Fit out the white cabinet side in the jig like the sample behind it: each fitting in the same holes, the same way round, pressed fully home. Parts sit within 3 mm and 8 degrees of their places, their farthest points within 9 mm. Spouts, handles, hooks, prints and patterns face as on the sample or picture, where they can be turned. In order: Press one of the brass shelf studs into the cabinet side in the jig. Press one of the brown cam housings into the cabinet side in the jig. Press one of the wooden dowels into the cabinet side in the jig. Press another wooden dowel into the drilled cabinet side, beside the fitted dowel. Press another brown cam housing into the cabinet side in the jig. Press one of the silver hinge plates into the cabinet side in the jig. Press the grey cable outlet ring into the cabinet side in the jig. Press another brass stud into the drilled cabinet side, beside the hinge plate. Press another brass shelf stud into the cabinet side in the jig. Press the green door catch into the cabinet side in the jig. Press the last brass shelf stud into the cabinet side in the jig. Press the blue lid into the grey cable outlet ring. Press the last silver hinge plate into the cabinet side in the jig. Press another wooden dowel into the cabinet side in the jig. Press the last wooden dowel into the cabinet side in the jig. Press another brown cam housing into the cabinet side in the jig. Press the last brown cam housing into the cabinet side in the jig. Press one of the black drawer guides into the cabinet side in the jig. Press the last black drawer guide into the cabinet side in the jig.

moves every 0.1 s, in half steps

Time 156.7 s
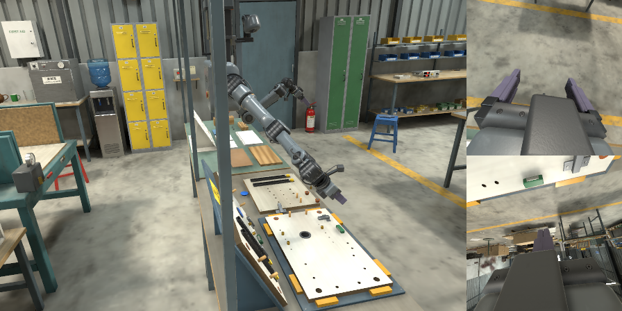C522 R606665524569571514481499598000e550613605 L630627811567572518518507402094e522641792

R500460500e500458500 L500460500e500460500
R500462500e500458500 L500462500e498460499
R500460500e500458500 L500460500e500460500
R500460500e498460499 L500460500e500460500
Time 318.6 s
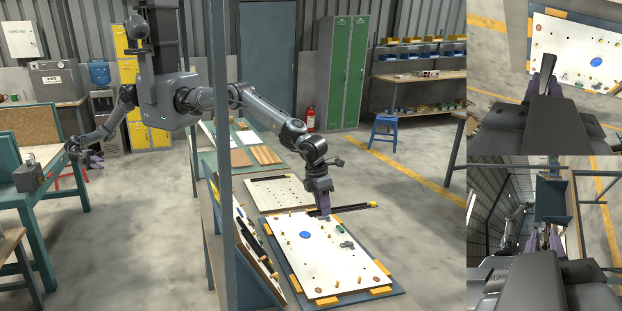C522 R340639584580500440487598484024e303636701 L568637462520597489481515597021e503557536

L505486473
hold
hold
hold
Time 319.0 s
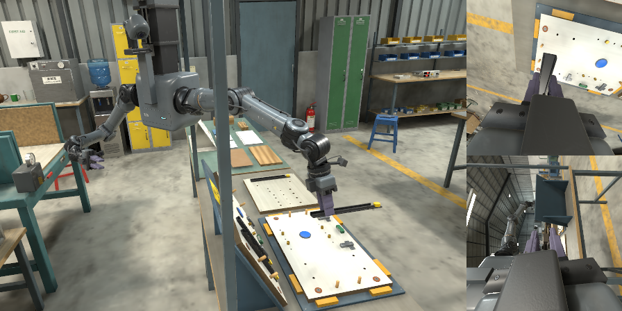C522 R340639584580500440487598484024e303636701 L569636459521597487481517597021e504560536

R500506500 L499504499
R500514500e500514500 L499512499e499518499
R500524500e500528500 L500524500e500530500
R500534500e500538500 L501534501e500536500
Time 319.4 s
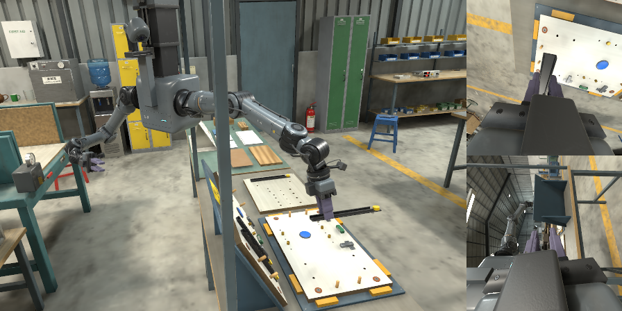C522 R340643584580500440487598484024e303639701 L568640459521597487481517597021e504563536

R500542500e500540500 L503540500e500540500
R500550500e501542499 L501548499e500546500
R500550500e501542499 L500550500e500546500
R500544500e500542500 L500544500e500542500
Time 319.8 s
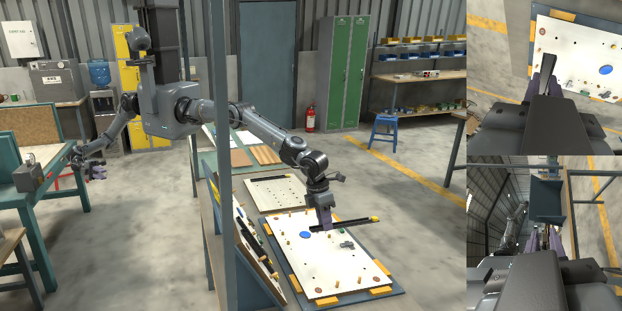C522 R340654585580500440488598484024e303648701 L568650459521597487482517597021e504573535

R500542500e500542500 L500542500e500542500
R500542500e500542500 L501542499e500542500
R500542500e500542500 L501542499e500542500
R500540500e500542500 L500538500e500540500
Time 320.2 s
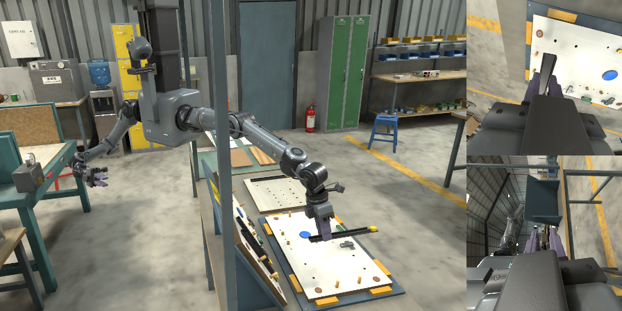C522 R340664585580500440488598484024e303657701 L568660459521597487481517597021e504583535

R500540500e500540500 L500538500e500540500
R501538499e500540500 L500538500e500538500
R501540499e500540500 L501540501e500540500
R500542500e500540500 L500542500e500542500
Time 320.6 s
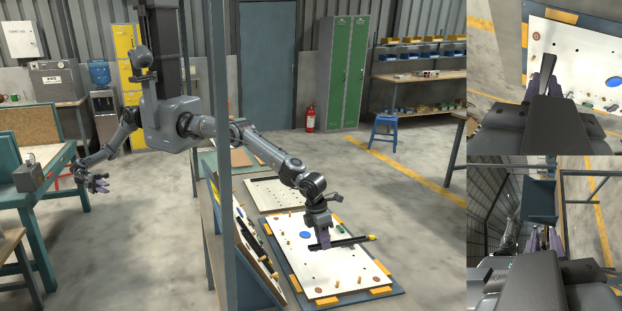C522 R340671584580500440487598484024e303666701 L568668459521597487482517597021e504592535

R500538500e500540500 L500538500e500538500
R500538500e500540500 L500536500e500538500
R500538500e500540500 L501538499e500538500
R500540500e500540500 L501542499e500540500
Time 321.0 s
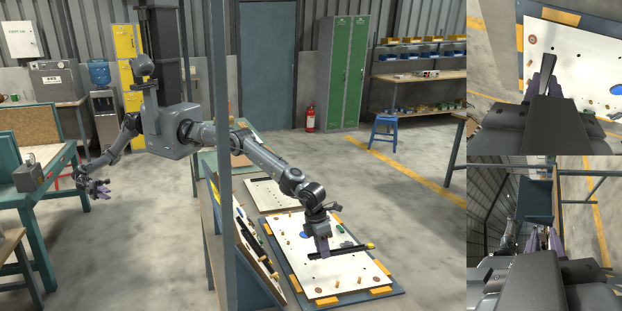C522 R340681584580500440487598484024e303675701 L569678459521597487482517597021e504601535

R500538500e500540500 L500538500e500538500
R500540500e500540500 L500538500e500540500
R500540500e500540500 L499538499e500540500
R500540500e500540500 L500538500e500540500
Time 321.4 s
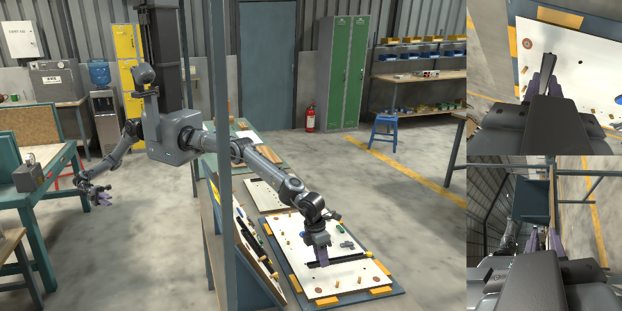C522 R340690585580500440487598484024e303684701 L568686459521597487481517597021e504610535

R500536500e500540500 L501534499e500536500
R500526500e499538501 L501526499e499530501
R501516499e499526501 L500516500e499520501
L500506500e500508500
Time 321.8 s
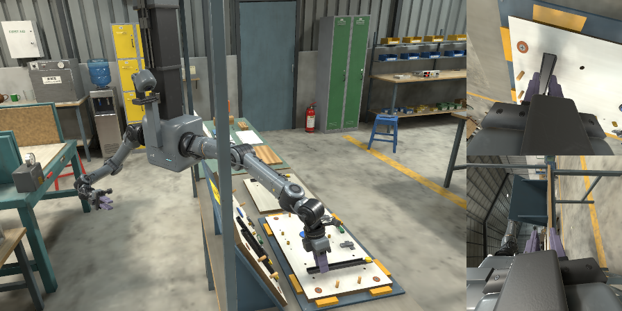C522 R340695585580500440488598484024e303692701 L568692459521597487482517597021e504616536

hold
R500502500
hold
hold
hold
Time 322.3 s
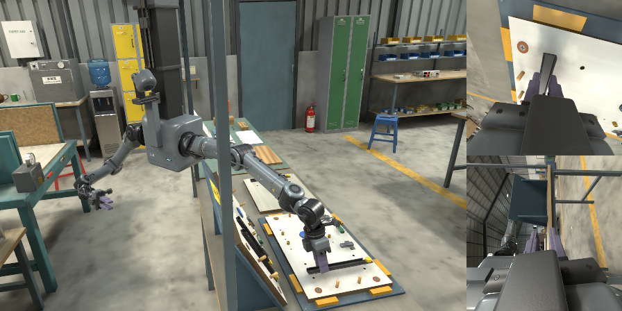C522 R340695585580500440487598484024e303691701 L568691459521597487482517597021e504616536

hold
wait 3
L500506500
L499510501
L499512501
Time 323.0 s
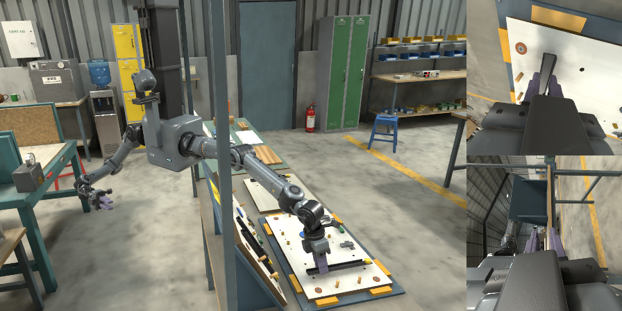C522 R340695585580500440487598484024e303691701 L568693459521597487481517597021e504617536

L500512500500502500500
L500508500
L501504499
L500504497
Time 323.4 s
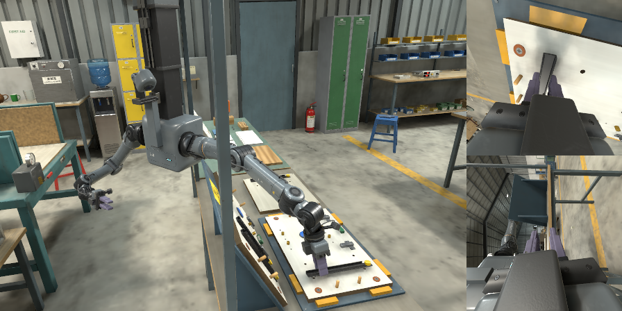C522 R340695585580500440487598484024e303691701 L568695459520597486482517597021e504618535

L501506499
L500508500
L500508500
L500506500501500499500
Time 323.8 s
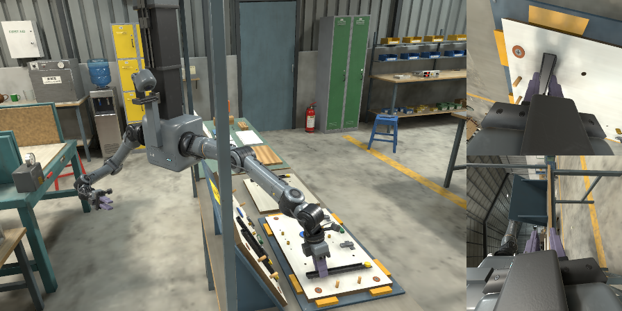C522 R340695584580500440487598484024e303691701 L568696459520597486482517597021e504619535

L500504500
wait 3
L500500500500500500511
hold
hold
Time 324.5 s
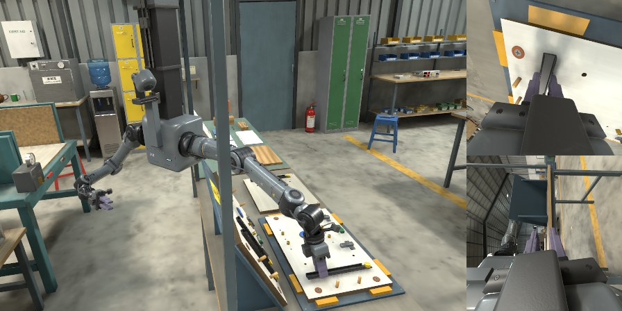C522 R340695584580500440487598484024e303691701 L568697459521597487482517597021e504620535

L501496499
L503484500
L508472500497500500472
L520476501487502504500
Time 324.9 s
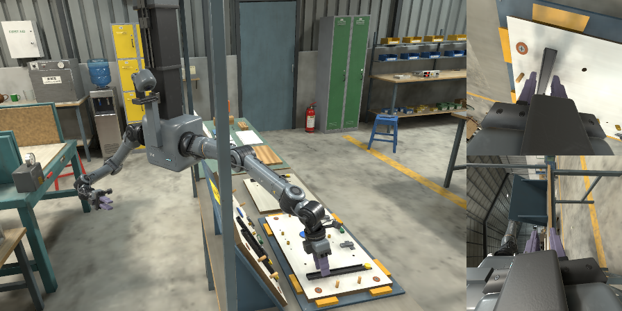C522 R340695585580500440487598484024e303691701 L569693458520597486482518597032e504618536

L534488504476504506500
L539498507473504506500
L538500505473504506500
L537498501473504506500
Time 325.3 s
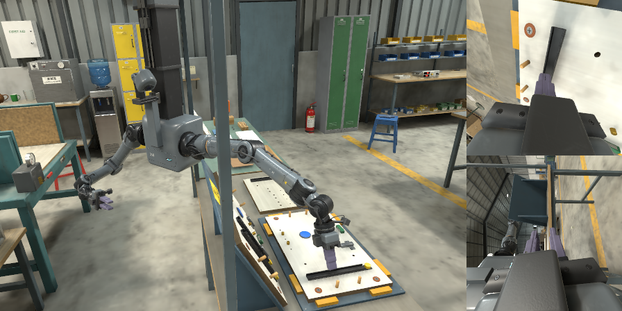C522 R340695585580500440487598484024e303691701 L578692460515592465484538591000e513615544

L537498501470504506500
L535500503473504506500
L524508502480504505500
L511516500489502502500
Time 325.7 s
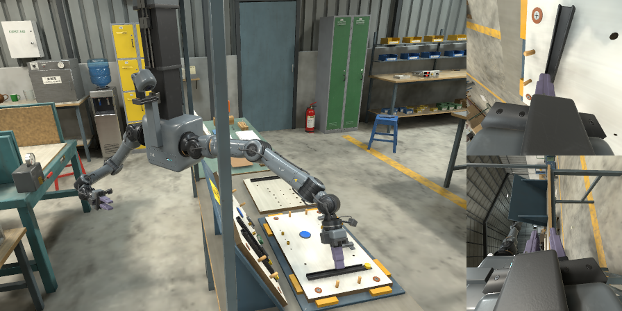C522 R340695585580500440488598484024e303691701 L584692460510586450485551585000e521618552

L503510497
hold
L501498499
hold
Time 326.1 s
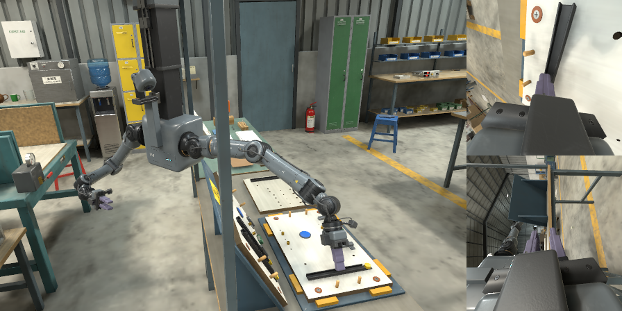C522 R340695584580500440487598484024e303691701 L584694460510585448484553584000e522619553

hold
hold
L500504500
L500508503497500500500
L498512504499500501500
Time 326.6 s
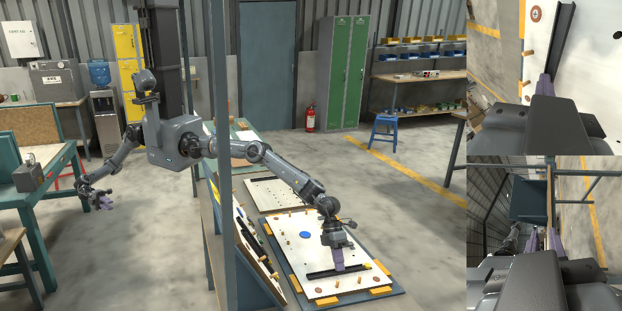C522 R340695584580500440487598484024e303691701 L584695460510585448484553583000e522619553

L497512503
hold
L497508500
hold
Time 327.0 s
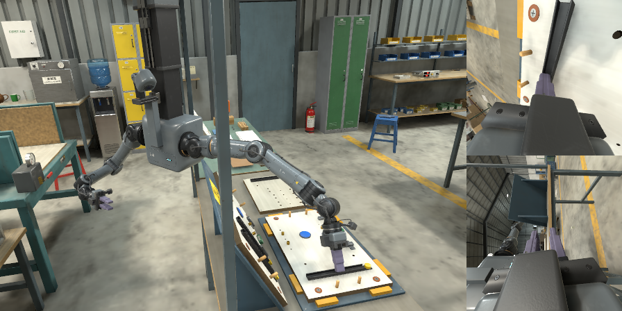C522 R340695584580500440488598484024e303691701 L584696460510585448484553583000e522620553

hold
L490524507504500502500
L483542511508500503500
L475560518510502505500
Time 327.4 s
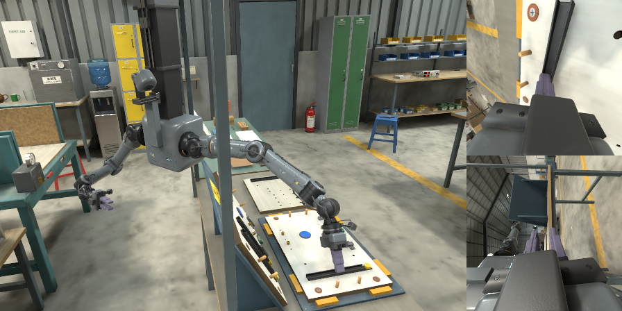C522 R341695584580500440488598484024e303691701 L584696460510585448484552584000e522620553

L468574522511502506500
L467578523
L470576523
L475558518510502505500
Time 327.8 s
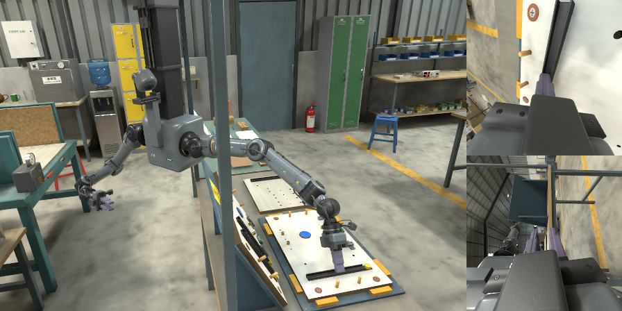C522 R341695583580500440488598484024e303691701 L584696460510585448484553583000e523618554

L483540514507500504500
L488522508504500502500
L494508503504502502500
L497506503
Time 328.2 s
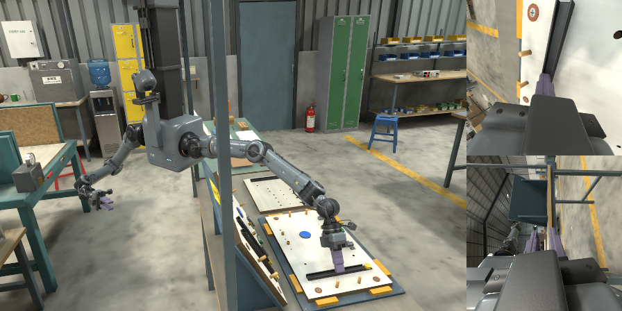C522 R340695584580500440488598484024e303692701 L584696460510584447484554583000e523620553

L497506503501500501500
hold
hold
L499498501
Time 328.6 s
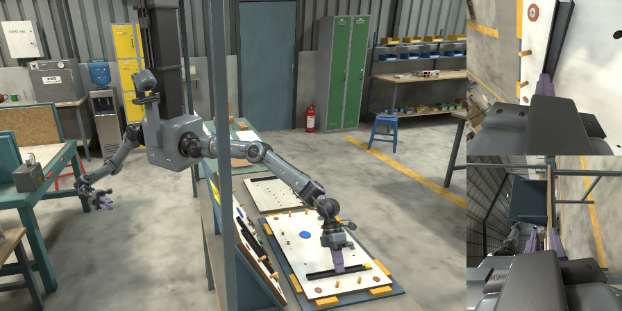C522 R340695584580500440487598484024e303691701 L584696460510585447484553583000e523620553

L500490500500500500520
L500484500
L500484500
L500490500
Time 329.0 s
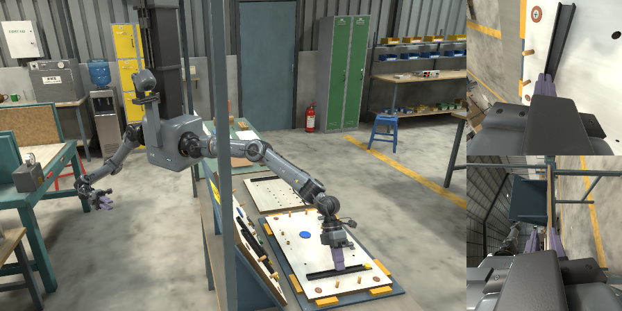C522 R340695585580500440487598484024e303691701 L584694460510585447484553583002e522618554

hold
L498504504
hold
hold
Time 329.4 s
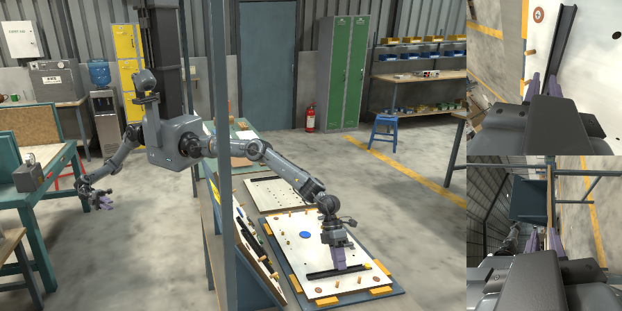C522 R340695585580500440487598484024e303691701 L584693460510584447484553583020e522618554

hold
hold
R500496500 L500496500
R500488500e500488500 L500488500e499488499
R500478500e500474500 L500478500e499478499
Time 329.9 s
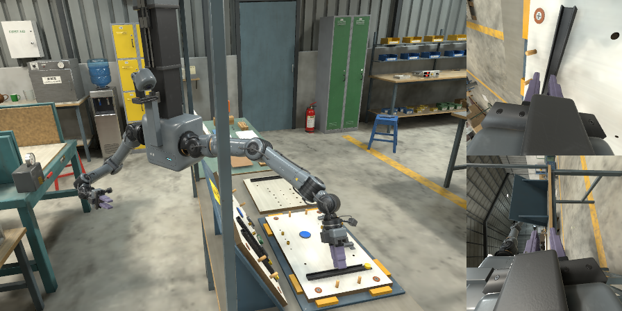C522 R340693585580500440488598484024e303690701 L584691460510585448484553583020e522617554

R500470500e500466500 L501470499e499470499
R500464500e500462500 L500464500e499464499
R500456500e500460500 L500456500e500456500
R500448500e500458500 L500446500e499452501
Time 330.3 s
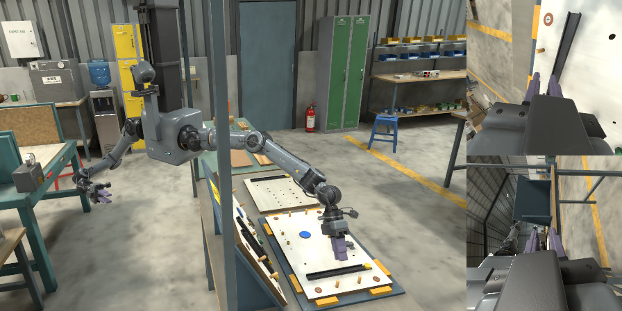C522 R340685585580500440487598484024e303682701 L584683460510585448484553583020e522608554

R500452500e500458500 L500452500e500456500
R500458500e500458500 L500456500e500458500
R500460500e500458500 L500460500e500460500
R500460500e500458500 L500460500e500460500
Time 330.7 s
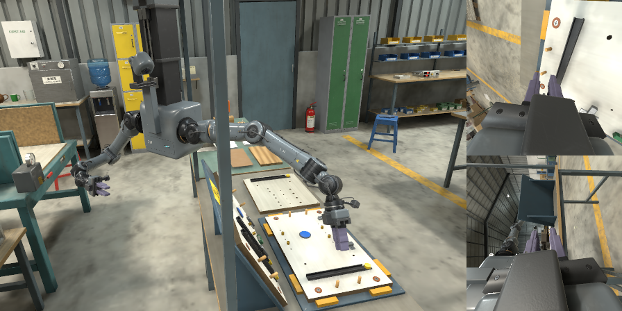C522 R340674585580500440487598484024e303673701 L584672460510585447484553583020e522599554

R500458500e500458500 L500460500e500460500
R500458500e500458500 L500458500e500458500
R500460500e500458500 L500460500e499460499
R500460500e500460500 L500458500e499460499
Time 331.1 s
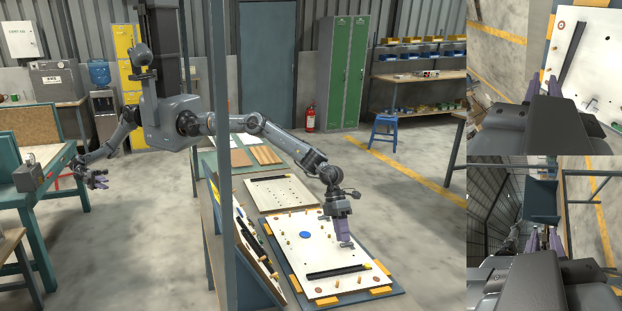C522 R340665584580500440487598484024e303664701 L584663460510585448484553583020e522589554

R500460500e500462500 L500460500e500460500
R500462500e500462500 L500462500e500462500
R500464500e500462500 L500464500e500464500
R500464500e500462500 L500464500e500464500
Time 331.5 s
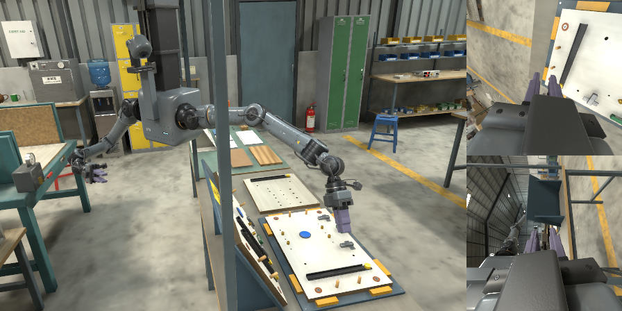C522 R340657584580500440487598484024e303655701 L584655460510585448484553583020e522581554

R500462500e500462500 L500460500e500462500
R500462500e500462500 L500462500e500462500
R500464500e500462500 L500464500e500464500
R500464500e500462500 L500464500e500464500
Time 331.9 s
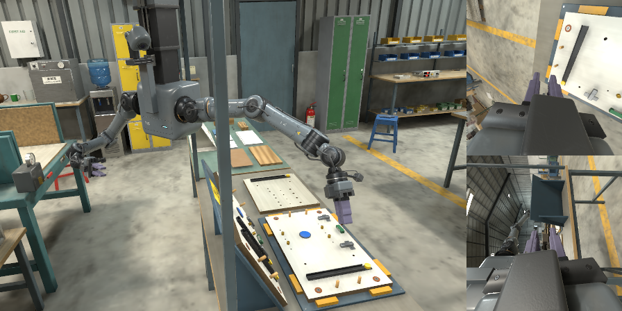C522 R340648584580500440487598484024e303647701 L584646460510585448484553583020e522572554

R500462500e500462500 L500462500e500462500
R500462500e500462500 L500462500e499462499
R500462500e500462500 L500462500e500462500
R500462500e501462499 L500462500e500462500
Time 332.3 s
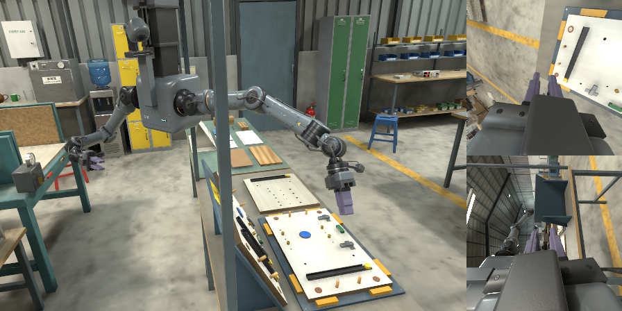C522 R340639585580500440487598484024e303638701 L584637460510585447484553583020e522564554

R500460500e501460499 L500460500e500460500
R500460500e500458500 L500460500e500460500
R500464500e500458500 L500464500e500462500
R500472500e501460499 L500472500e500468497
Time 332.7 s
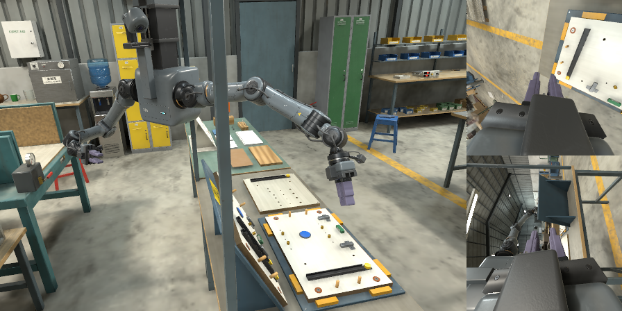C522 R340631584580501440487598484024e303629701 L584629460510585447484553583020e522555554

R500480500e501472499 L500482500e500478497
R500490500 L500492500
L499498501
hold
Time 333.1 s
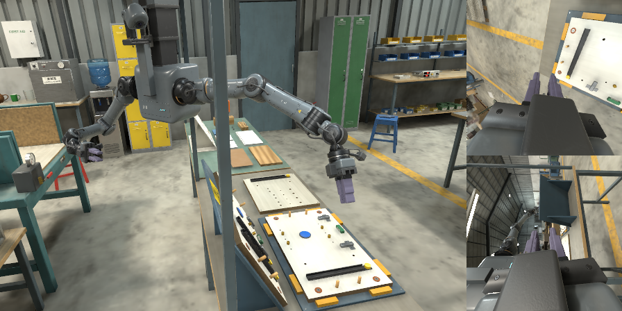C522 R340630585580500440487598484024e303626701 L584627460510585448484553583020e522552554

hold
hold
L495514513507500496518
L489532529513500491500
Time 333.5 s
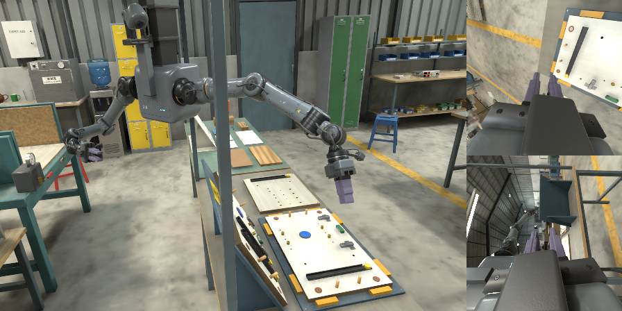C522 R340629584580500440487598484024e303626701 L584628461511585449485552584020e522551554

L480554549520500487500
L475568564527502483500
L471572574529500481500
L469566581525500482500
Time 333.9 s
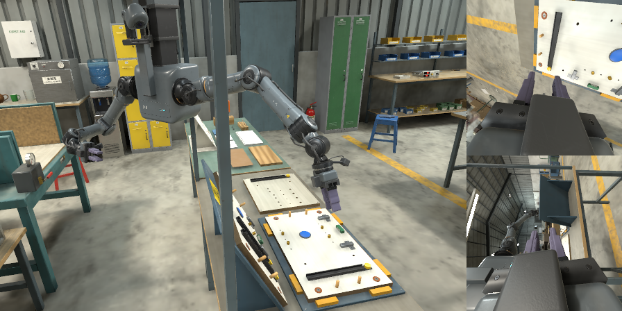C522 R340629584580500440487598484024e303626701 L578644476523592467491536593038e520544553

L470562585522500485500
L472558590522498488500
L470554591520498489500
L470550591519498491500
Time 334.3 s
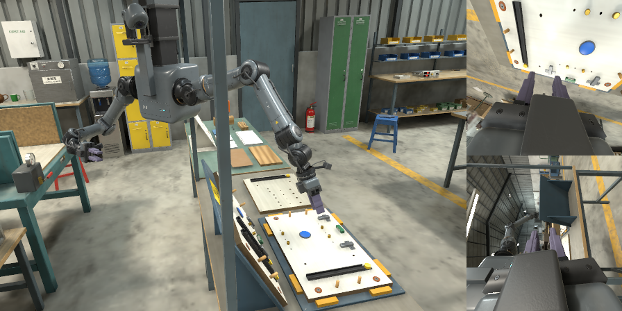C522 R340629584580500440487598484024e303626701 L571657496532593482493522597038e519538554

L471546595516498493500
L473542597513498493500
L471540598511498495500
L471538598511498495500
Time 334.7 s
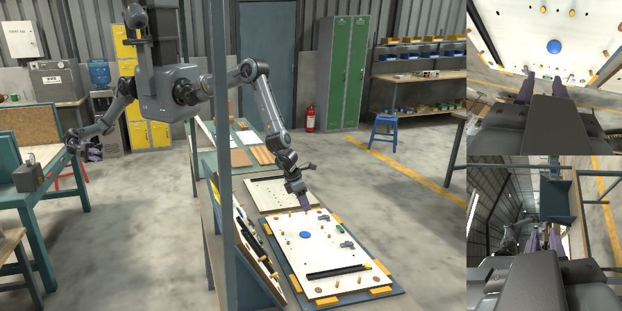C522 R340629584580500440487598484024e303626701 L566665515537593490493513599038e518536554

L471536598510496496500
L473534600510496499500
L473530600508498500500
L473528600507498499500
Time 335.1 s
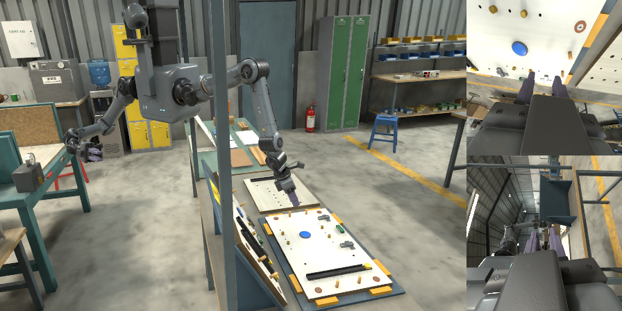C522 R340629584580500440487598484024e303626701 L560673537538592497491507599038e518536555

L473526602507498499500
L473526602506498500500
L473524602504496502500
L473524602504496502500
